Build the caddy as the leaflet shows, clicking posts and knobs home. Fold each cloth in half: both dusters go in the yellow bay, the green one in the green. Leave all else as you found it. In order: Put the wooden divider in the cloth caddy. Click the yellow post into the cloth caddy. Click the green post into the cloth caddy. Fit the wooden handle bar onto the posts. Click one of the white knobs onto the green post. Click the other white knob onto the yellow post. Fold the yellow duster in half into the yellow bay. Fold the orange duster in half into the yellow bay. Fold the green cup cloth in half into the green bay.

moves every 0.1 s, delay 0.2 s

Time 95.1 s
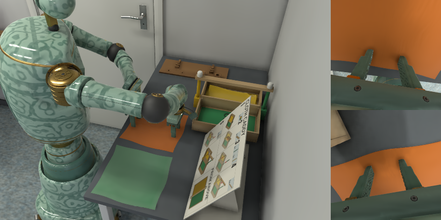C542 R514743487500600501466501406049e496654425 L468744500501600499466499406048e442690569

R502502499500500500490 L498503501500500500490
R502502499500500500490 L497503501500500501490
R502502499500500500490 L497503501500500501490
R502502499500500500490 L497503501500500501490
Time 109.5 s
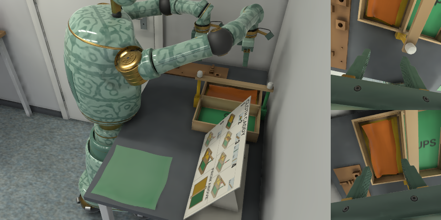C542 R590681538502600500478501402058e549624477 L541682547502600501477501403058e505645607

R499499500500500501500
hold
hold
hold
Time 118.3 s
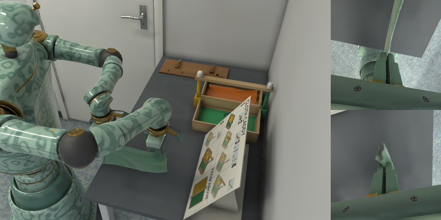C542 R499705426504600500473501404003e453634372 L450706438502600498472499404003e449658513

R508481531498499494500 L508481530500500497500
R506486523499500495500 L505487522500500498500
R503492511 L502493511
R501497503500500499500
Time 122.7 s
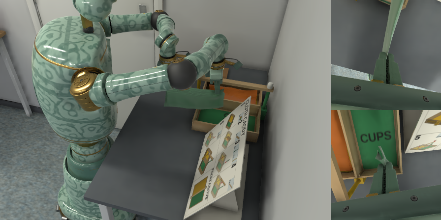C542 R558694497514599498484501401003e516629435 L508695504507600498483499401003e496651577

B505503501
B503502501
hold
hold
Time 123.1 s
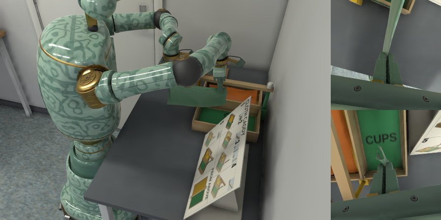C542 R561694501514599499485501401003e520629439 L511695507507600498484499401003e499652580

hold
hold
hold
hold
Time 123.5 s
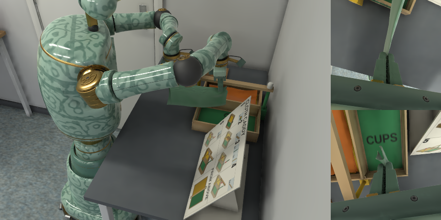C542 R561694501514599499485501401003e520629439 L511695507507600498484499401003e499651580

hold
hold
hold
hold
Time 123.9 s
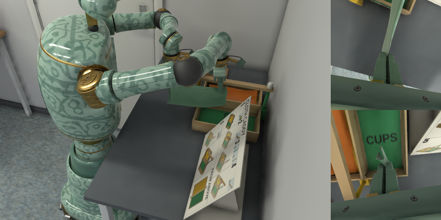C542 R561694501514599499485501401003e520629439 L511695507507600498484499401003e499651580

hold
hold
hold
hold
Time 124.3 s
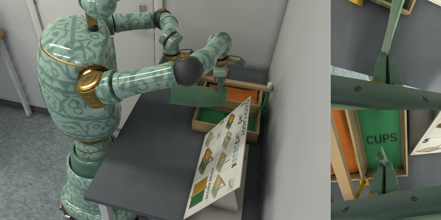C542 R561694501514599499485501401003e520629439 L511695507507600498484499401003e499651580

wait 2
R501499500 L501499500
R510500500502501498500 L510499502502501499500
R520501500504502497500 L521500504505502498500
R531501500505503495500 L532501506506503497500
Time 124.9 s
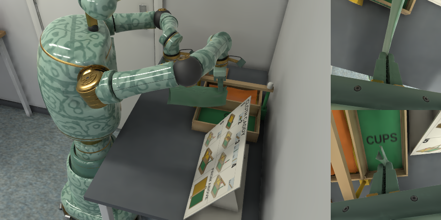C542 R561694501514599499485501401003e520629439 L512695507507600498484499401003e499651580

R540500501506504494500 L540501508507504496500e502503488
R544500502507505493500 L545501509508504496500e502505485
R545501502508505493500 L547501509508504495500e502505482
R546501502508504492500 L547501508508504495500e502506480
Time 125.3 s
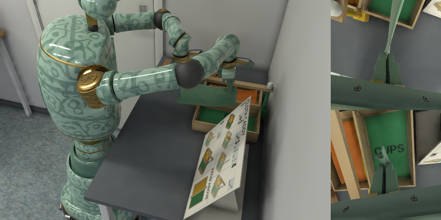C542 R576694502521598506480510403003e522634441 L527696510512599507479509403003e500652575

R544502503508504492500 L545502509509504495500e500508480
R536511506508504493500 L538511512509504495500
R527520510508503495500 L528520514509503495500
R516527512508502496500 L516527514508501496500
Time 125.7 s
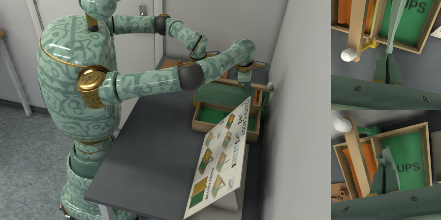C542 R595695503530594516475524406003e523642448 L546697514518597518475523406003e500655566

R508528513507500496500 L507528513506500497500
R502529508505500497500 L502530508504500498500
R499529502 L499530501
R497526491499500500500 L496527491
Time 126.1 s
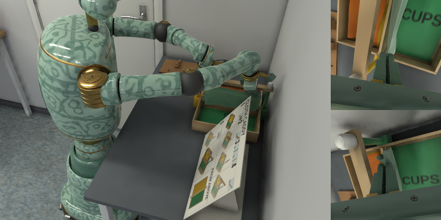C542 R601707508535590525475534410003e524651451 L552708519523593528474533409003e500662565

R495523482497500501500 L494523483497500500500
R494521478494500501500 L493521479494500501500
R493521479492500502500 L493521478491500502500
R493521480490500503500 L493521480490500503500
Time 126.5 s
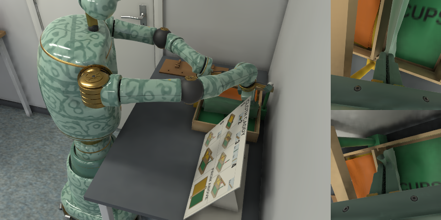C542 R599718504535591523475533409003e524655447 L551719515523594526474532409003e499669561

R494521481489500503500 L493522480489500503500
R494521481489500503500 L494522480488500503500
R494521481489500503500 L494521481488500503500
R494521481488500503500 L494521481488500503500
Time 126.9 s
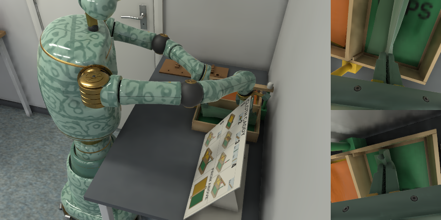C542 R597726496532594511474520406003e524657447 L549727507519597514473519406003e497674560

R494520482489500503500 L494520481489500503500
R495518484490500503500 L494518484490500503500
R496514488492500502500 L495514487492500502500
R498507494 L498507494
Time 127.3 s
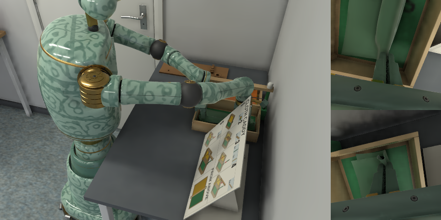C542 R595736487527596494473502404003e523662452 L546737499514599497473501404003e494682559

L499502498
hold
hold
hold
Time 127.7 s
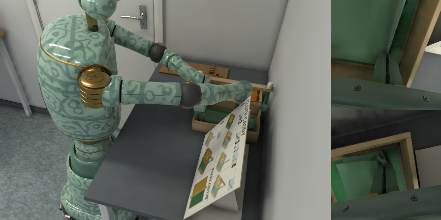C542 R594739485526596489474496404003e523663453 L546740496513599491473495404003e494683558

hold
R499499500500500500520 L499499500500500500520
L499498500
R500498500
R500496500 L500496500
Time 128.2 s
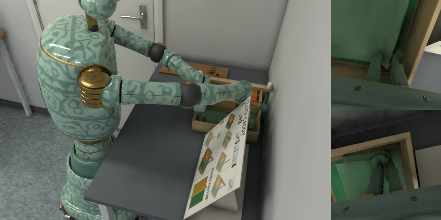C542 R594739485526596489473496404023e523663453 L546740496513599491473495404023e494683558

R499489500500501500500 L500490500
R499481501 L499481501500501500500
R500469502 L499469503
R501461504500500500535 L501461504500500500535
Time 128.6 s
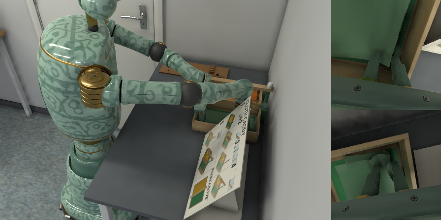C542 R594735485525596489473496404023e523660452 L546736496513599491472495404023e495682559

R502456506501500500500 L502457505501500500500
R501454509502500500500 L501454508502500500500
R499453510502500499500 L499453510502500500500
R495452511502500499500 L495453511502500500500
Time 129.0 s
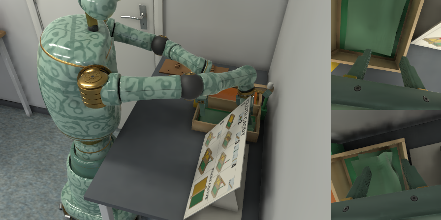C542 R595718488526596490473497404058e524649451 L546719499513599492472496404058e498673562

R486455511502500500500 L486456511502500500500
R477459512 L477459512
R468464512 L468464512501500500500
R463469512500500500500 L463469512
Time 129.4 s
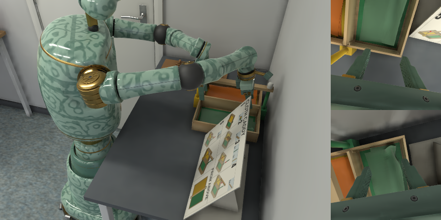C542 R590699492526596493473500404058e522637447 L541700504514599495472499404058e500661569

R460471512 L460472512
R460473511 L460473512e496475523
R461474511 L461474512e495475520
R463475511 L463475511e494473518
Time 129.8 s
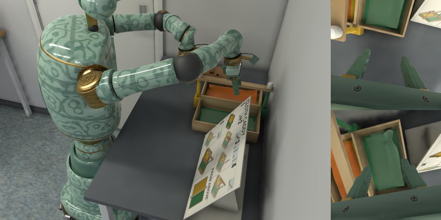C542 R576688497527596493473500404058e520628442 L528689508515599495472499404058e499653578

R469479509 L468479509e494475514
R477484506 L476485506e495481509
R487492504 L487492503e498492503
L495497501e500499500
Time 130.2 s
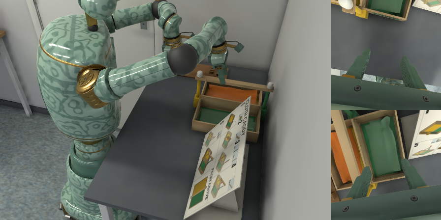C542 R561677501527596492473500404058e516618439 L513679513514599495472499404058e496640586

R499500500
R500499500
L499500499
hold
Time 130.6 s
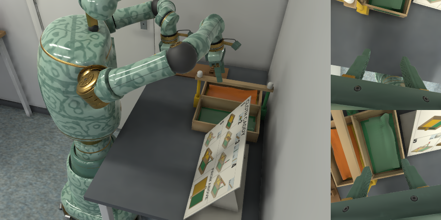C542 R559677501526596492473500404058e515617439 L512678513514599495473499404058e496640586

hold
hold
hold
hold
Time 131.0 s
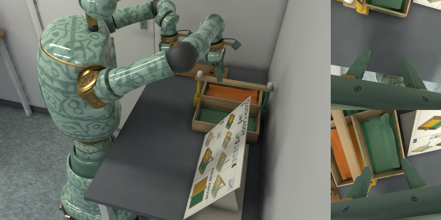C542 R559677501526596492473500404058e515617439 L511678513513599495473499404058e496640586

hold
hold
hold
hold
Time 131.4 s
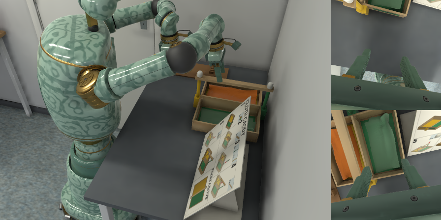C542 R559677501526596492473500404058e515617439 L511678513513599495472499404058e496640586

done
